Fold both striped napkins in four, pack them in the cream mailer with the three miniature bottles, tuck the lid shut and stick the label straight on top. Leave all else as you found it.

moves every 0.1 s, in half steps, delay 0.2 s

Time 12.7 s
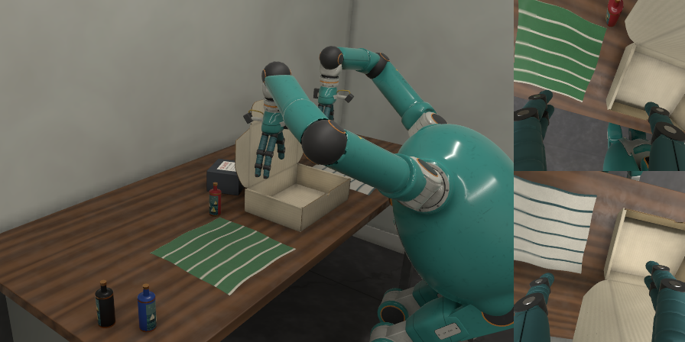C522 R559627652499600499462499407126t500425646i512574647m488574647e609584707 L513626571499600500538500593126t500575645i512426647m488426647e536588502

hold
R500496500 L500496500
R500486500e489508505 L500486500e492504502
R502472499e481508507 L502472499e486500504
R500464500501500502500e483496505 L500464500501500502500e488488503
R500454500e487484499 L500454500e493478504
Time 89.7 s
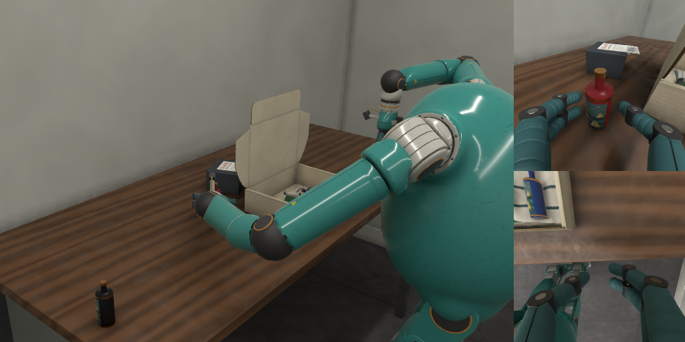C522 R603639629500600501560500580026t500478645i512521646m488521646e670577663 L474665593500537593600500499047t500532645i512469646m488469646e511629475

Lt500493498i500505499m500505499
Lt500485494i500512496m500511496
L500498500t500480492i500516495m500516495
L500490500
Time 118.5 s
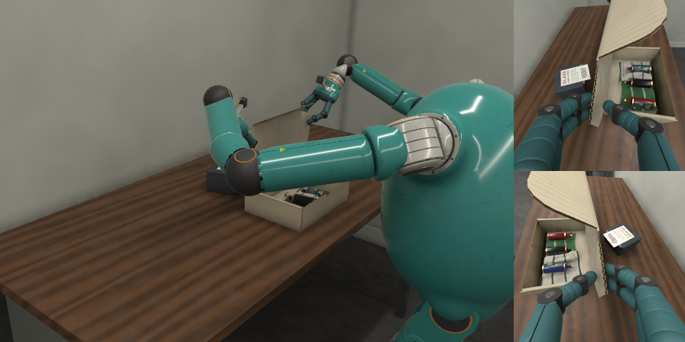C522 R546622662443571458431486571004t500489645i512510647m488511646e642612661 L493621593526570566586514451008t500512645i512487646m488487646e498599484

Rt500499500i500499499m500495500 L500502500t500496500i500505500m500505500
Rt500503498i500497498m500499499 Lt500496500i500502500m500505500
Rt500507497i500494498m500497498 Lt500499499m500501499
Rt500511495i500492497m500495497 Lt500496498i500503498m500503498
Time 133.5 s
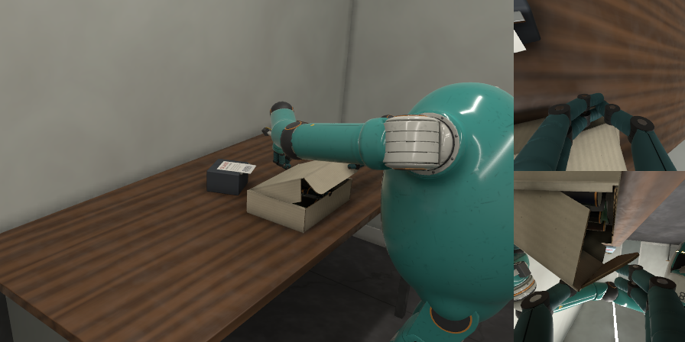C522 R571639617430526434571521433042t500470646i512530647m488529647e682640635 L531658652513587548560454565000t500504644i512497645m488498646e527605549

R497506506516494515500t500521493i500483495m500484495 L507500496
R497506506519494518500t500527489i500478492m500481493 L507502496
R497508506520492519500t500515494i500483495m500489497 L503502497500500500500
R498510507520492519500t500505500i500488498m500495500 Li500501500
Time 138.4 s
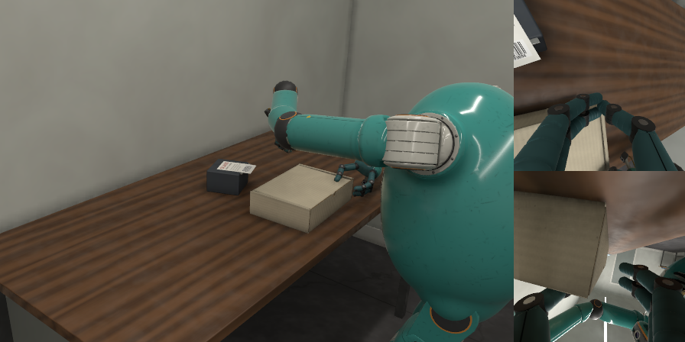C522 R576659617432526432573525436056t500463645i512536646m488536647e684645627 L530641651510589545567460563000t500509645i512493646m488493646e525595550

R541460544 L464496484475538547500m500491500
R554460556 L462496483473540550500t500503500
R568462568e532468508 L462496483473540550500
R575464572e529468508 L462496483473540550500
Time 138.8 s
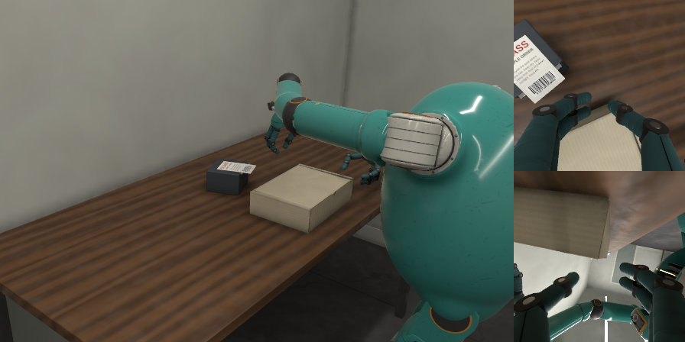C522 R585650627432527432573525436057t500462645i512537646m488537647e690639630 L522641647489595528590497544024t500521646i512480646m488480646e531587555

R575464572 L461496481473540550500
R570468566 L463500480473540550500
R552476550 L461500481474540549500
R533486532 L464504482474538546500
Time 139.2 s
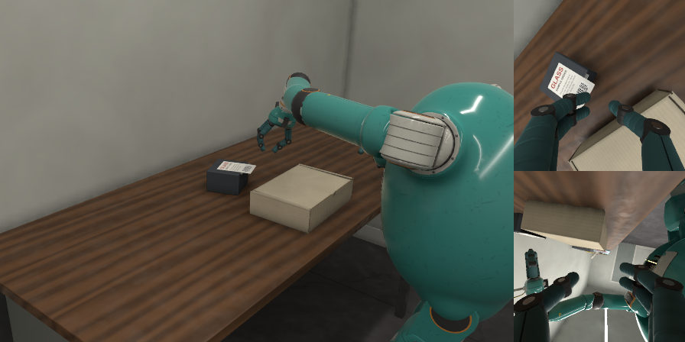C522 R601642643432526432573525436057t500462645i512537646m488537647e697631632 L513640643460590517591539512026t500522646i512479646m488479647e534583558

R515494516 L472512485480530537500
R504498504 L479520489486522526500
L489522494492512515500
L496518498497504506500
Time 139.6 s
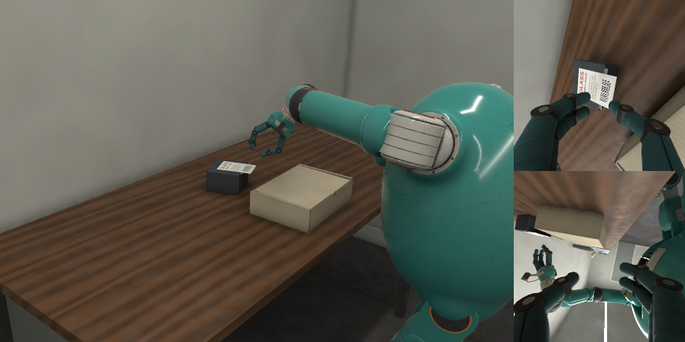C522 R606641647432526432573525436057t500462645i512537646m488537647e698629633 L506642640439578516576563483026t500522646i512479646m488479647e532584557

L500512500
hold
hold
hold
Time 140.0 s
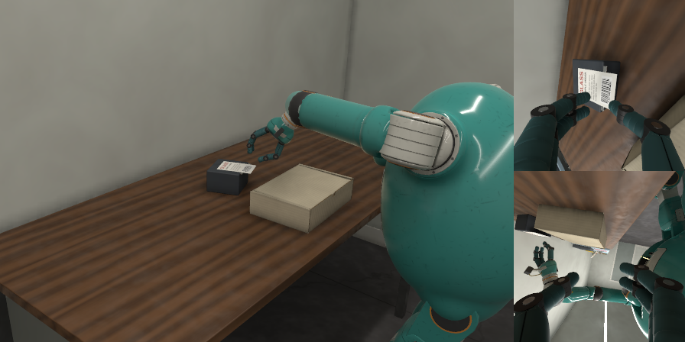C522 R606641647432526432573525436057t500462645i512537646m488537647e698629633 L506645639438576516574564481026t500522646i512479646m488479647e533585557

hold
L506504500
L510510502
L510524502
L506534503500502500500
L497540503
L487538504
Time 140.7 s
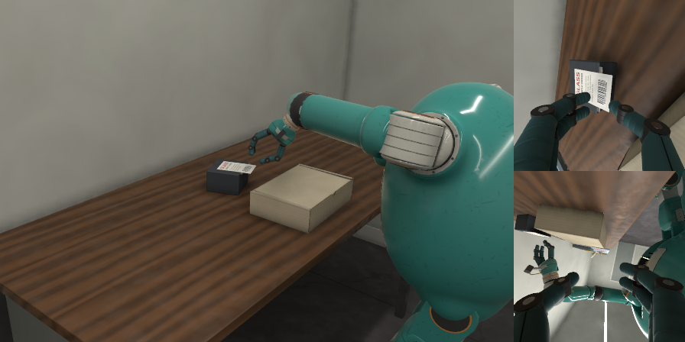C522 R606641647432526432573525436057t500462645i512537646m488537647e698629633 L507649640438577516574564481026t500522646i512479646m488479647e534588558

L480530505
L473518509
L471510507
L479506506
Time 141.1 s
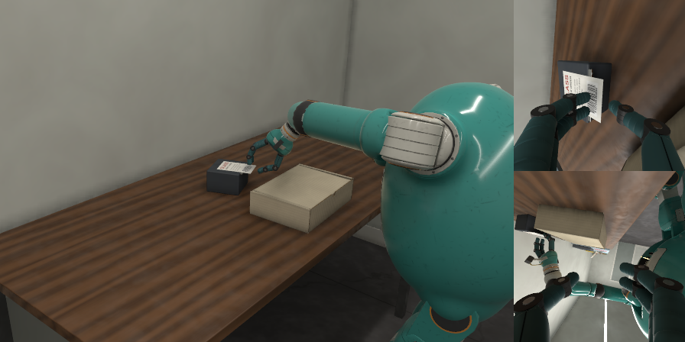C522 R606641647432526432573525436057t500462645i512537646m488537647e698629633 L504656641438577516574564481026t500522646i512479646m488479647e537593559

L487500504
hold
hold
Lt500495500i500504500m500504500
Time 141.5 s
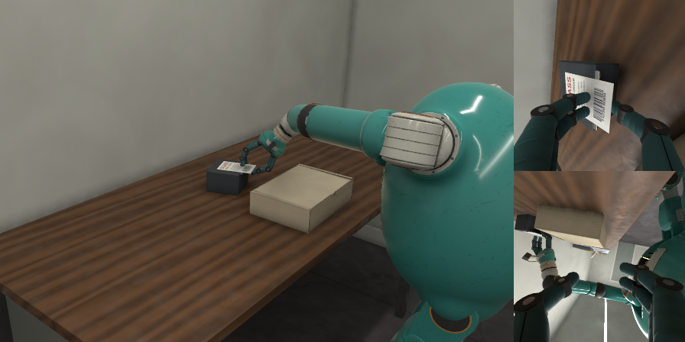C522 R606641647432526432573525436057t500462645i512537646m488537647e698629633 L500657642438577516574564480026t500522646i512479646m488479647e539594559

Lt500494500m500505500
Lt500494500i500505500m500505500
Lt500494500i500505500m500505500
Lt500494500i500505500m500505500
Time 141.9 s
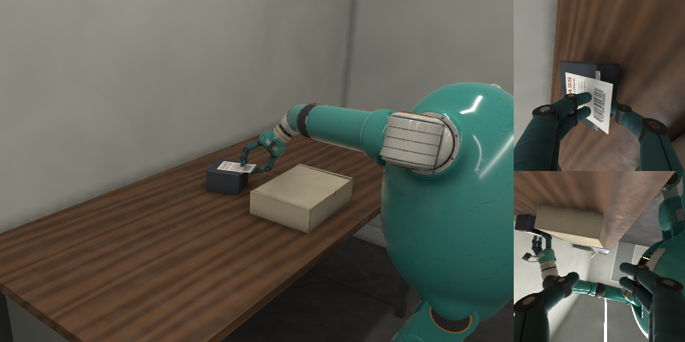C522 R606641647432526432573525436057t500462645i512537646m488537647e698629633 L500657642438577517574564480018t500517646i512482646m488482647e539594559

Lt500494500i500505500m500505500
Lt500494500i500505500m500505500
Lt500494500i500505500m500505500
Li500501500m500505500
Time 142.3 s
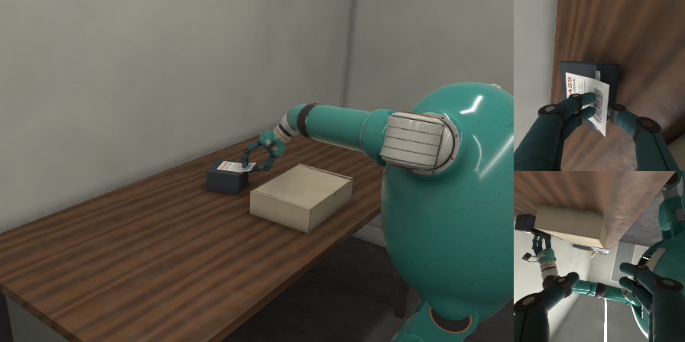C522 R606641647432526432573525436057t500462645i512537646m488537647e698629633 L500657642438577517574564481005t500510646i512488647m488488647e539594559

Lt500496498i500504498m500504498
Lt500492495i500508496m500508496
Lt500488493i500511495m500511494
Lt500489494i500510496m500510495
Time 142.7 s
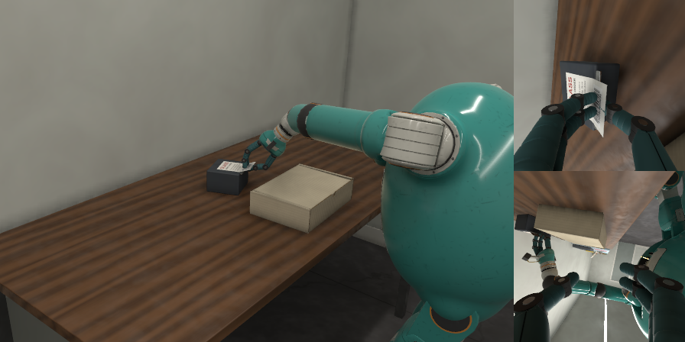C522 R606641647432526432573525436057t500462645i512537646m488537647e698629633 L500657642438576517574564481001t500507646i512489647m488490647e539593559

L503502500
L507502499
hold
L509500498
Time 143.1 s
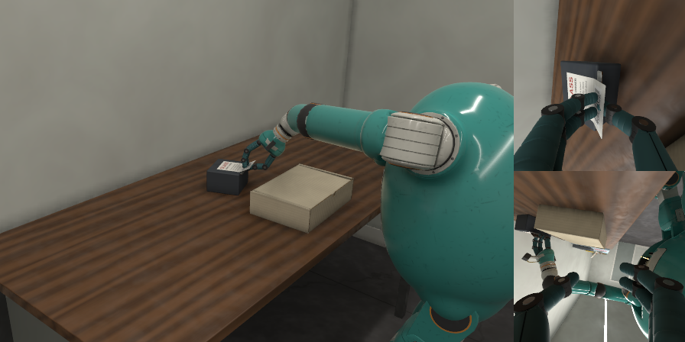C522 R606641647432526432573525436057t500462645i512537646m488537647e698629633 L500656642437576517574565481000t500505644i512490646m488490646e538593559

L511500498t500491496
L511500498
L509498498i500510496
L504500499
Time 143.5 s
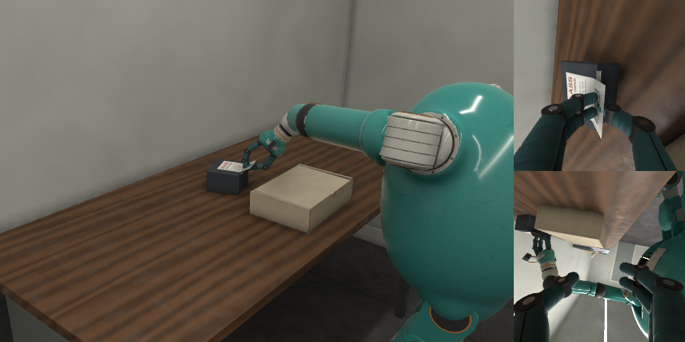C522 R605641647432526432573525436057t500462645i512537646m488537647e698629633 L501656642438576517574565481000t500505644i512490646m488491646e538593559

L503500500
L503500500
L504496499
L504488499
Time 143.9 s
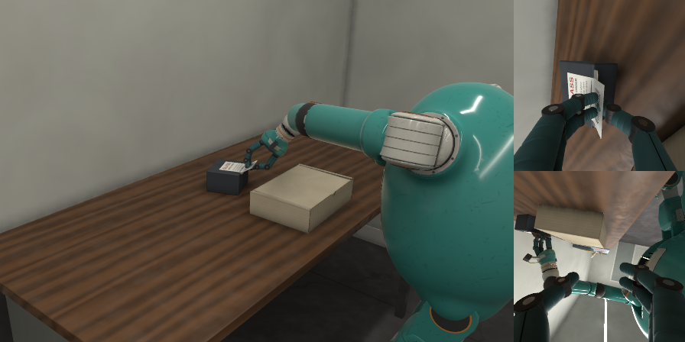C522 R606641647432526432573525436057t500462645i512537646m488537647e698629633 L502656641438576517574565481000t500505644i512491646m488491645e538593559

L507474499
L507458499
L507444499
L510436496
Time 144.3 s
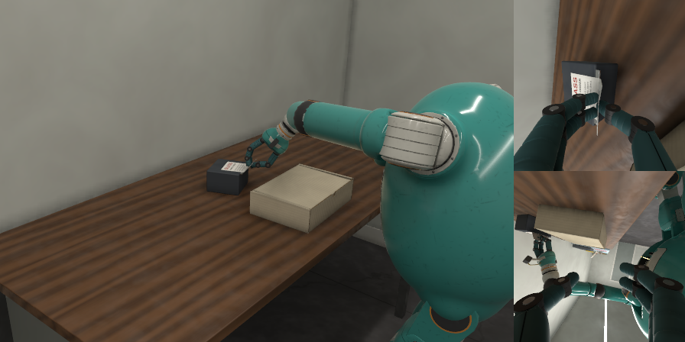C522 R606640647432526432573525436057t500462645i512537646m488537647e698629633 L503652641438576517574564480000t500504644i512492646m488492645e536589558

L519432494
L521434494e489464494
L517446495e494474497
L511466498e499482499
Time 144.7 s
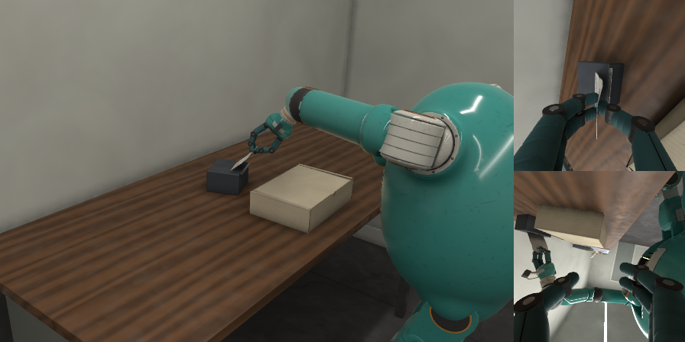C522 R606640647432526432573525436057t500462645i512537646m488537647e698629633 L506638640438576517574564480000t500505644i512492646m488492645e532580557

L504484499e500492500
hold
L500500500
hold
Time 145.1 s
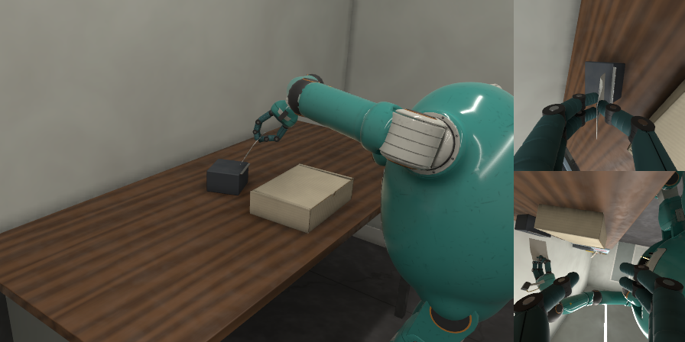C522 R606641647432526432573525436057t500462645i512537646m488537647e698629633 L508631640438577517574564481000t500505644i512492646m488492645e532578556

Li500510495m500508497
hold
L501500499
L512500489499504499500
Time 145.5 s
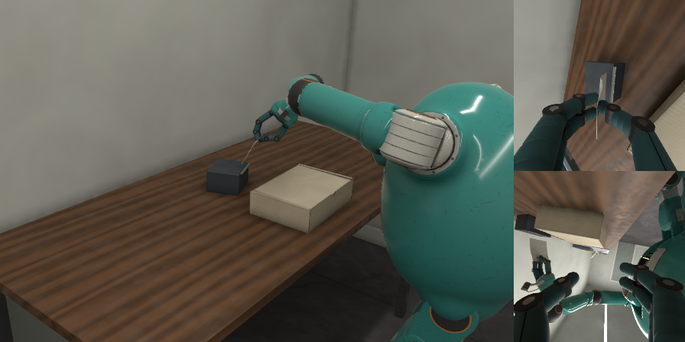C522 R606641647432526432573525436057t500462645i512537646m488537647e698629633 L508631640438577517574564481000t500505644i512492646m488492645e532578556

L525500477499508499500
L544500462499514499500
L560500450499520499500
L570500441497524497500
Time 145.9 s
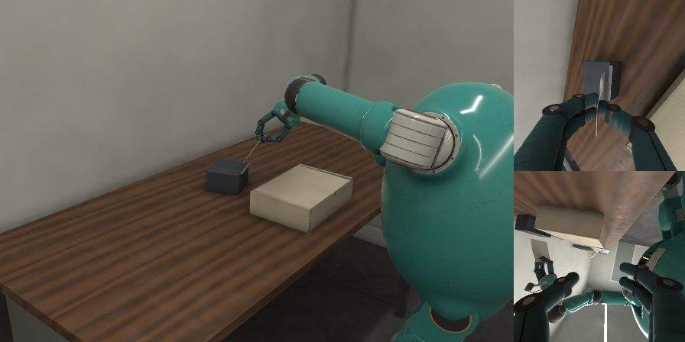C522 R606641647432526432573525436057t500462645i512537646m488537647e698629633 L512631636439577519573564477000t500505644i512492645m488492645e526576552

L573502438497524497500
L572502436497524497500
L570504441496524496500
L559514451496518498500
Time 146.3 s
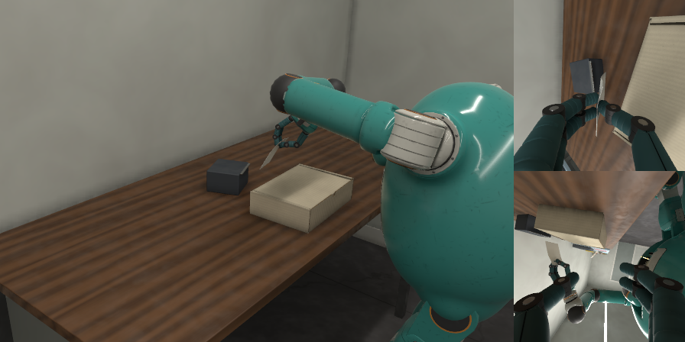C522 R606641647432526432573525436057t500462645i512537646m488537647e698629633 L528631624444578529568563463000t500505644i512492645m488492645e518572544

L544528465497512500500
L532538476499508499500
L525542483e498530504
L523538484499500499500
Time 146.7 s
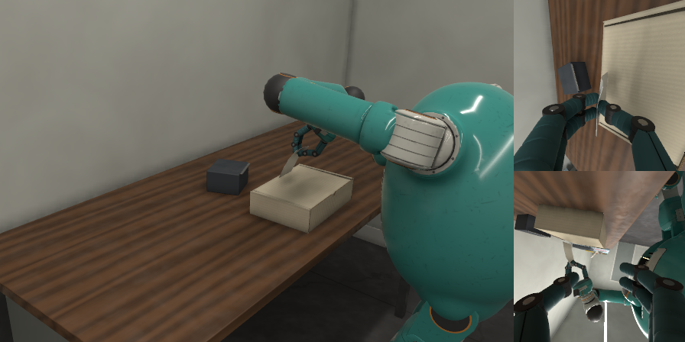C522 R606641647432526432573525436057t500462645i512537646m488537647e698629633 L540635614449579535564562454000t500505644i512492645m488492645e516574542

L523534484i500509496m500508497
L525530483
L526534481
L523532484
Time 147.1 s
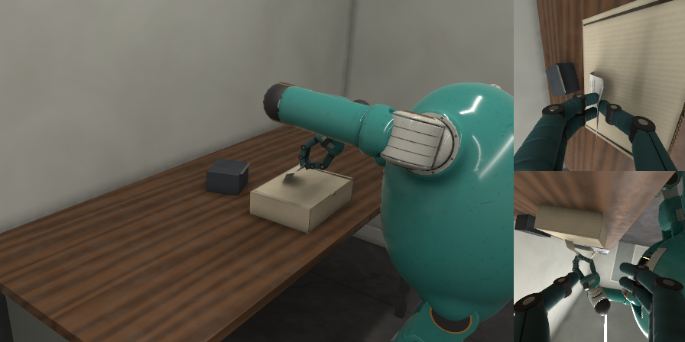C522 R606640647432526432573525436057t500462645i512537646m488537647e698629633 L545643610450579535564561453000t500506645i512492645m488492646e517579544

L522530485
L516526488497500497500
L509520492495498491500t500493497i500506498m500505498
L503512497489498483500t500498499i500502499m500502499
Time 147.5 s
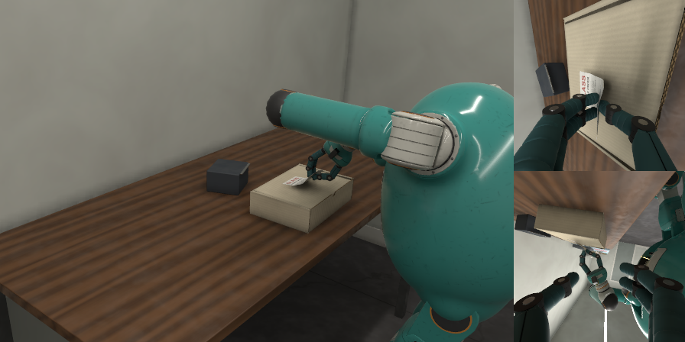C522 R606641647432526432573525436057t500462645i512537646m488537647e698629633 L550650607450579535564561453000t500505645i512492645m488493645e519584546

L499504501483498475500t500501500i500499500m500499500
L496500504481498471500t500502500i500498500m500498500
L494498505480500469500t500500499i500499500m500500499
L493498507480500469500t500501500i500499500m500499500
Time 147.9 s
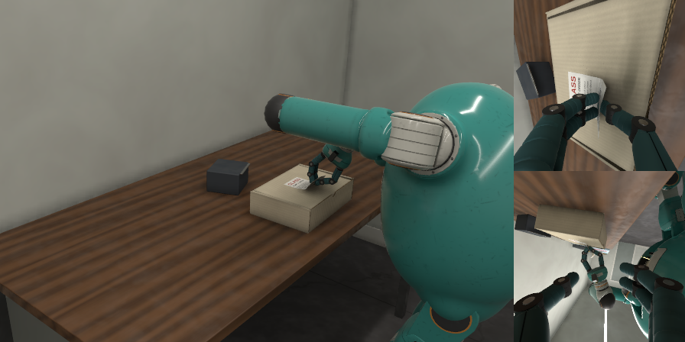C522 R606640647432526432573525436057t500462645i512537646m488537647e698629633 L551652606462589526573546449000t500507645i512492645m488491646e516585543

L493498507480500469500t500508500i500494500m500494500
L493500507480500469500t500511501i500495501m500493501
L491502505480500469500i500497501m500496501
L493502504480500469500t500512500i500494501m500494501
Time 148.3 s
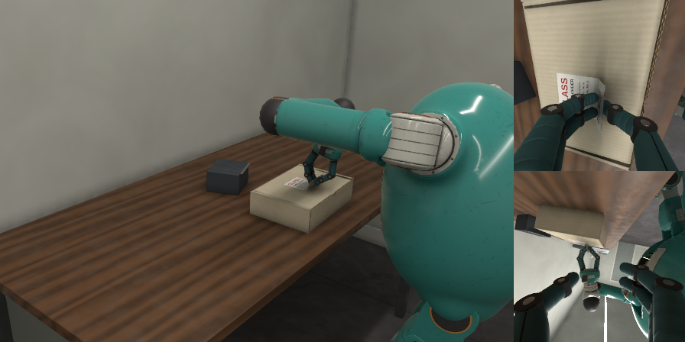C522 R606641647432526432573525436057t500462645i512537646m488537647e698629633 L549652607484598511580520444006t500511645i512488645m488488645e514587540

L494502505480498472500t500510500
L496506504483500475500t500511499i500493500m500493500
L497506503485500478500t500507500i500495500
L497506503487500482500i500495500m500497500
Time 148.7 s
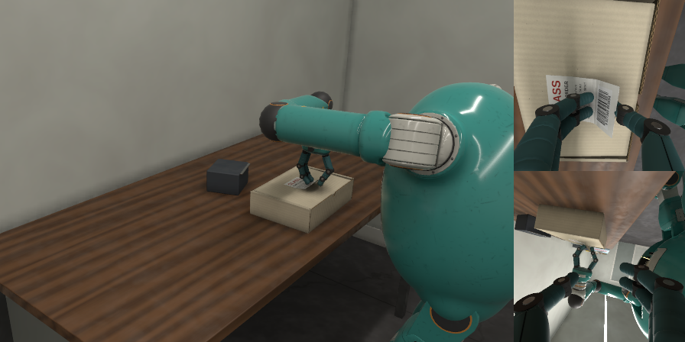C522 R606641647432526432573525436057t500462645i512537646m488537647e698629633 L548653608506600496582493443025t500524645i512483646m488482647e516590541

L497506503489500485500t500501500
L499506501492500488500t500498500i500503500m500503500
L499506501495500491500t500492498i500507499m500506499
L500504500t500488497i500510498m500509498
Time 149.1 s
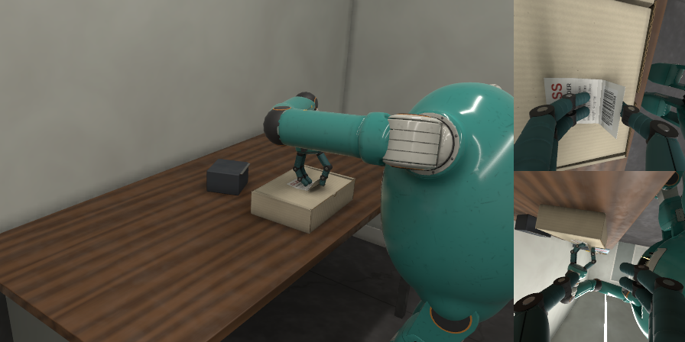C522 R606641647432526432573525436057t500462645i512537646m488537647e698629633 L548654608519597487580477444032t500529645i512479646m488479646e518593543

Li500507498
Lt500501502i500493502m500494502
Lm500491502
Li500492502
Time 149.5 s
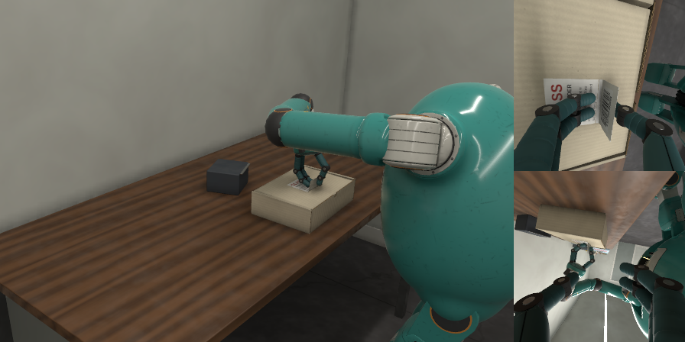C522 R606641647432526432573525436057t500462645i512537646m488537647e698629633 L548654608522596485579473445013t500518642i512488644m488487644e518593544

Li500495501m500495501
Li500495501m500496501
Li500495501m500496501
Li500495501m500495501
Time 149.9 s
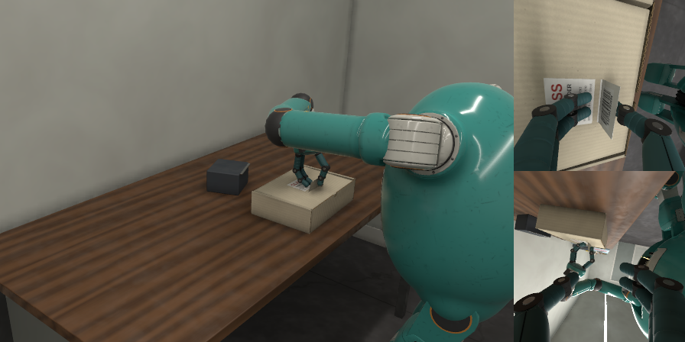C522 R606641647432526432573525436057t500462645i512537646m488537647e698629633 L548654608522596485579474445025t500523645i512481646m488481646e518593544

Li500495501
Li500494501m500495501
hold
L497506500
